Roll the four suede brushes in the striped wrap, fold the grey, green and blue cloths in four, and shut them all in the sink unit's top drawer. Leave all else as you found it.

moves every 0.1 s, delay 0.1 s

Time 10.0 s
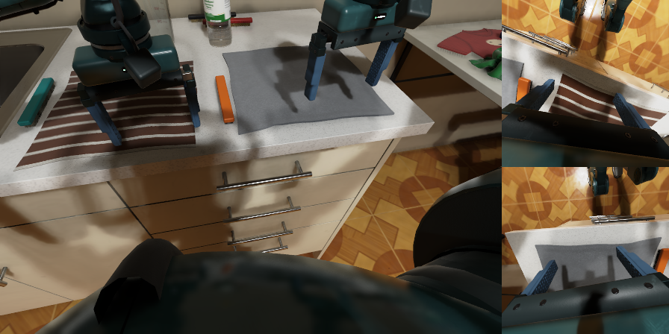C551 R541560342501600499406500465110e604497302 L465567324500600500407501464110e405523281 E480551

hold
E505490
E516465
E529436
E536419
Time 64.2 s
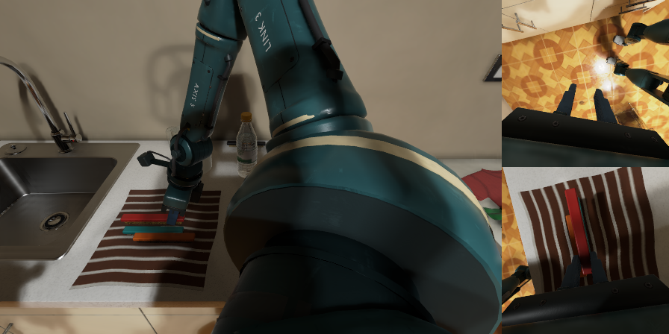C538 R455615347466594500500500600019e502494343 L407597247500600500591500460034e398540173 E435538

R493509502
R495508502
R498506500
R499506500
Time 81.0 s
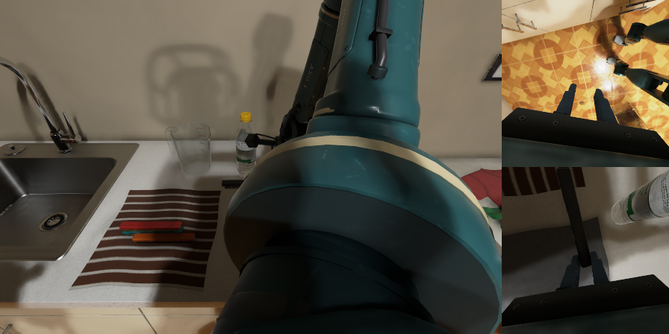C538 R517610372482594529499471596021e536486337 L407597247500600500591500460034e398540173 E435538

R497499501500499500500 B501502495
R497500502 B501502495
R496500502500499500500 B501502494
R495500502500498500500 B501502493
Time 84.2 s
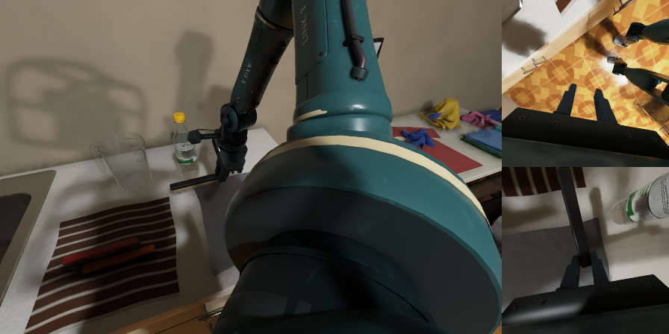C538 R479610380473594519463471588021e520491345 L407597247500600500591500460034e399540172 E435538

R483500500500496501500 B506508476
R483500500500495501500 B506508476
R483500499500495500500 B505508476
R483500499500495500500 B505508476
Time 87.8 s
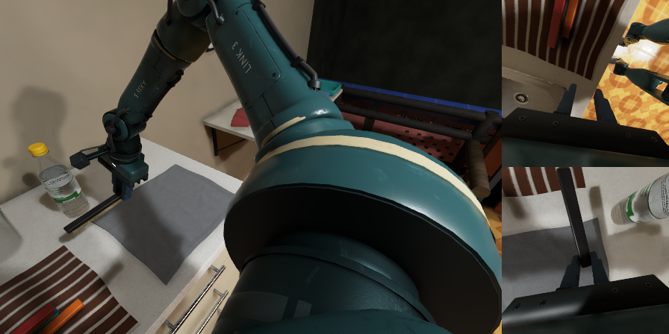C538 R420610361466594501419470550021e491506347 L407597247500600500591500460034e398540173 E435538

R492500494499497500500 B503505485
R493500494500497500500 B503505486
R492500494500497500500 B503505487
R493500495500497500500 B503504487
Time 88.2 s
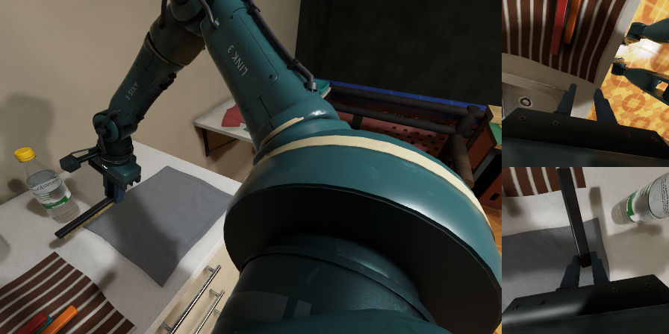C538 R416610358466594498416471547021e489507347 L407597247500600500591500460034e398540173 E435538

R494499495 B503504488
R494500495500498500500e498503501 B503504489
R494500495500498500500e499505502 B502504490
R495500496500498500500e499504501 B502503490
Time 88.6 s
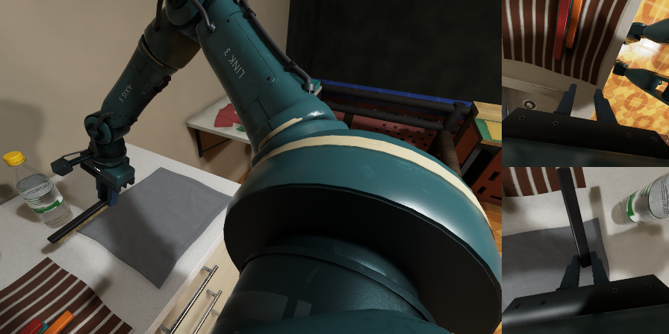C538 R413610356467594497415471544021e488508347 L407597247500600500591500460034e398540172 E435538

R496500496500498500500e499503501 B502503491
R495499496500498500500e499502501 B502503492
R496500497 B502502493
R497500497500499500500 B502502493
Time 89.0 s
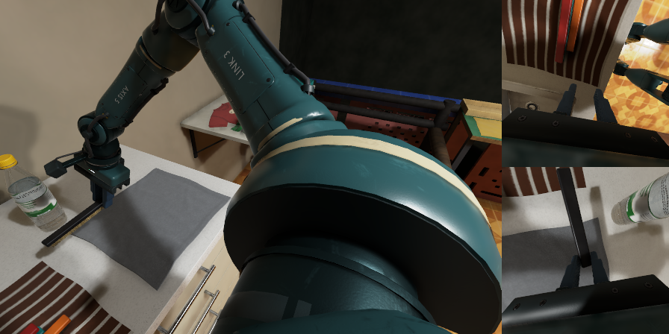C538 R412610354467594497414471542021e487510347 L407597247500600500591500460034e398540173 E435538

R497500497 B501502494
R498500498500499500500 B501502495
R498500498 B501501496
R498500499500499500500 B501501497
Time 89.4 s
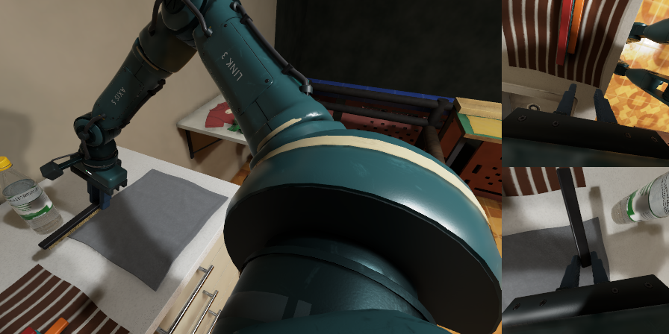C538 R410610353467594496413471540021e486510347 L407597247500600500591500460034e398540173 E435538

R499500499
B500501499
hold
hold
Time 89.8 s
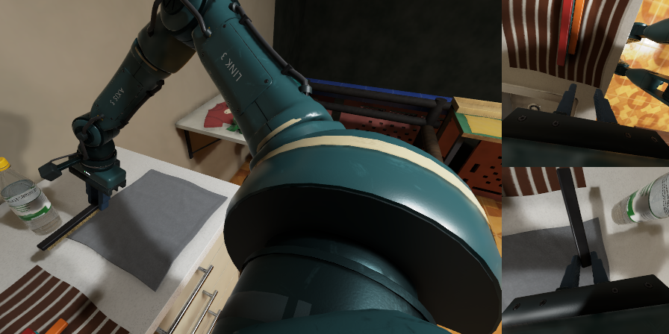C538 R410610353467594496413471540021e486510347 L407597247500600500591500460034e398540173 E435538

hold
E502501
E514502
E539506
E572511
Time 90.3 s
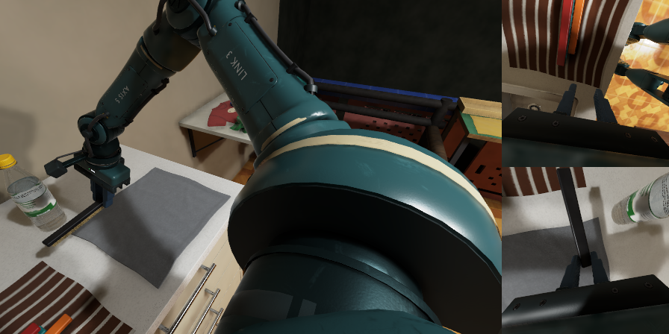C539 R422609361467594499417471548021e497510348 L409597256500600500587500451034e393539183 E440539

E603516
E627520
E640522
E641522
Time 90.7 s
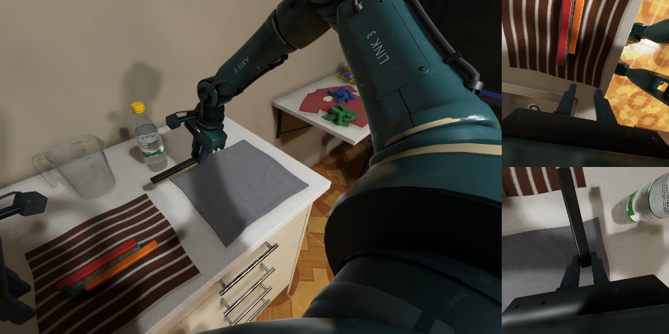C544 R502608385471594517454471584021e559508335 L435595302500600500549500413034e383538249 E472544

E630520
E607516
E575511
hold
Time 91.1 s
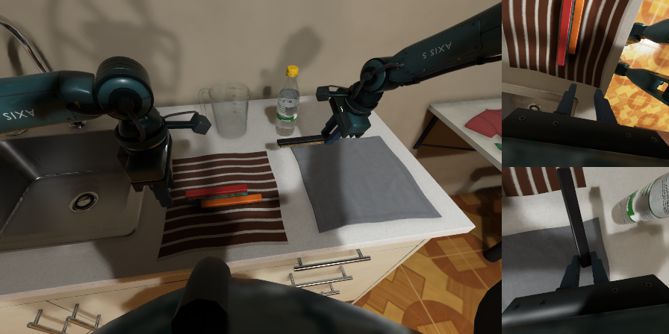C548 R569607371481594528496471596021e598507301 L473594325500600500506500400034e402537300 E498548

hold
hold
hold
hold
hold
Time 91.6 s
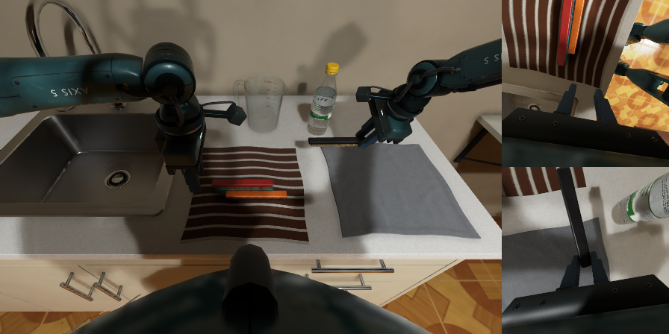C548 R574607369482594529499471596021e600507297 L476594327500600500502500400034e405537304 E500548

hold
R502499498 L499500499501497500500
R504497497e507500495 L498501498501493499500
R505496496501500500500e510500493 L497501498502490499500
R506496495e510499492 L496501498502488499500
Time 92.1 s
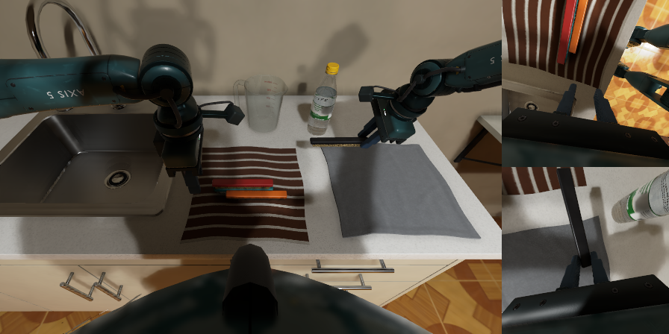C548 R575606368483594529499470596021e602507296 L475594326501600502511502401034e403537303 E500548

R507495494501500500500e510498491 L495501497503487499500
R507494493501500500500e511499490 L495501496503485499500
R508494493501500500500e511498489 L495501496503484499500
R509494493501500500500e511498488 L495501496503484499500
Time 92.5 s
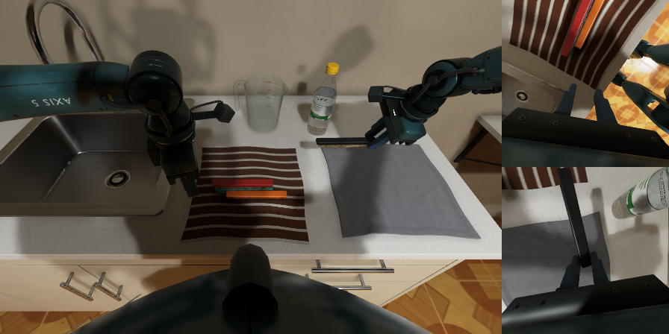C548 R579603365483593531499468595021e607506291 L473595324501600507536506407034e400537301 E500548

R509493492501500500500 L494502496503483499500
R510494491501500500500 L494502496503483499500
R510494492501500500500 L495502496503483499500
R510493492 L495502496503483499500
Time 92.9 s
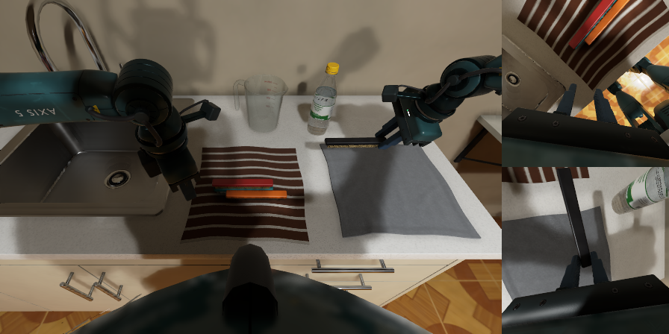C548 R583600361483593533499467594021e611505286 L470595322501599512560509420034e398537299 E500548

R509493491501500500500 L495502495503483498500
R509493491 L495502495504484498500
R508494491 L496502495504485498500
R509494491 L497503495504485498500
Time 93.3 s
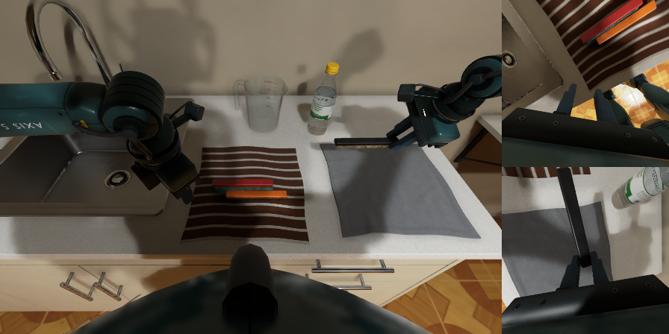C548 R587597357482593534499466594021e615503280 L468596320500598518578511438034e395538297 E500548

R508494490 L497504495504485497500
R509494489 L497504495505485496500
R509493488 L498505494505484496500
R509493488 L498506493506484496500e496502497
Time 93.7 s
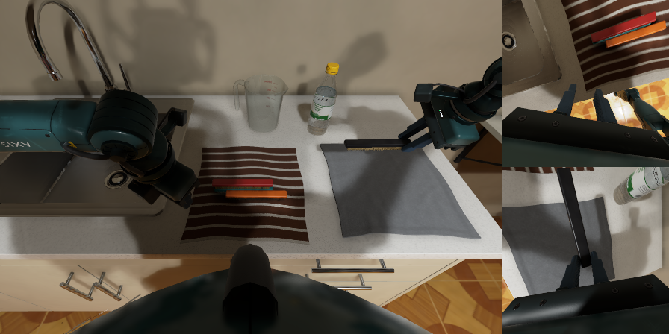C548 R591594353482593534499466594021e619502274 L467598318500597524589510457034e393541295 E500548

R509493488 L498506493506484495500
R509493487 L499505494506485494500
R509493488 L499506493506486495500
R509493489 L498506493506486495500
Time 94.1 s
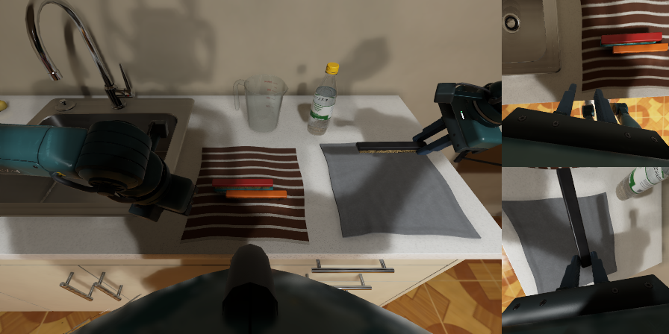C548 R595591347482593534499466594021e622501267 L467601314501594535598506482034e392543294 E500548

R508494490 L498505495506487496500
R506495490 L499505495505489496500
R505496493 L500504496503491497500
R504497495 L499503498502493498500
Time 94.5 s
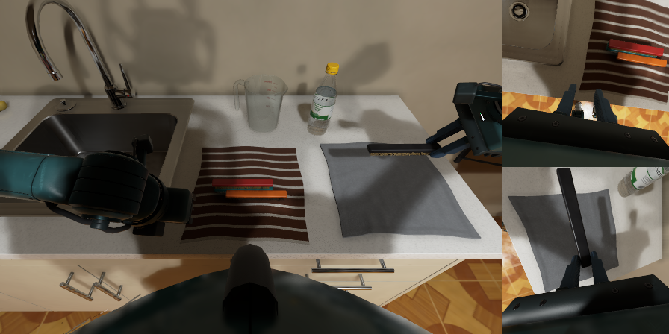C548 R598589343482593534499466594021e624501261 L466603313500591541600501497034e392547293 E500548

R502499497 L500502500
hold
R500500500 L500500500500500500500
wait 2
R501500499500501500500
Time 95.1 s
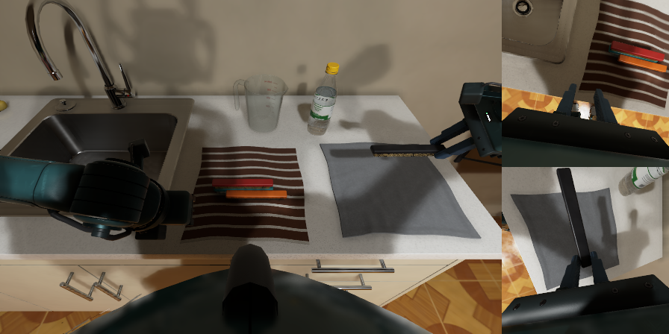C548 R598588342482593533499466594021e625501260 L466603313500591542600500500034e392547293 E500548

R503500497
R506500495500502500500
R509501493500504500500e505503490
R511502490500505500500e507506486
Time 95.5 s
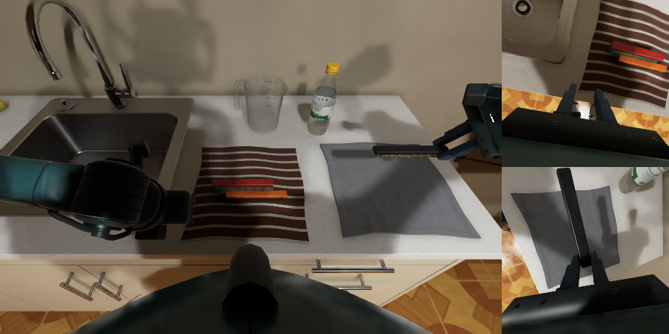C548 R600589341483593534502466594021e626502257 L466603313500591542600500500034e392547293 E500548

R512503487500506500500e508508484
R511505486500507500500e509510482
R510508484500507500500e510513481
R507512482499507500500e511518481
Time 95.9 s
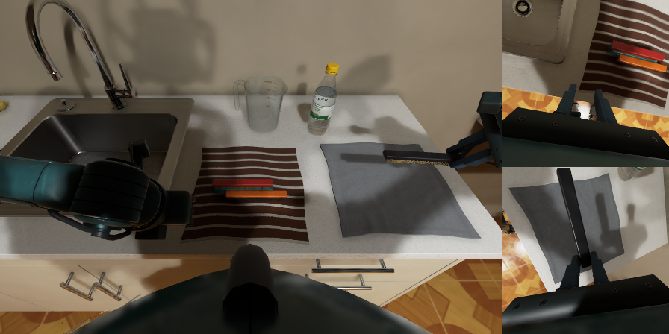C548 R605590335487592536511466593021e630507249 L466603313500591542600500500034e392547293 E500548

R501515483499507500500e513526482
R493518485500506500500e514536484
R486518489500504500500e514544488
R481516494500502500500e511548495
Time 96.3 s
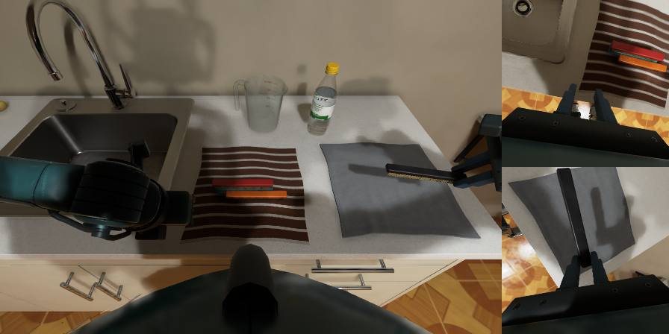C548 R604597328490593537520466592021e636522242 L466603313500591542600500500034e392547293 E500548

R477514498e507548503
R474511501e504543509
R470509503500498500500e501541514
R467507505500496500500e498537519
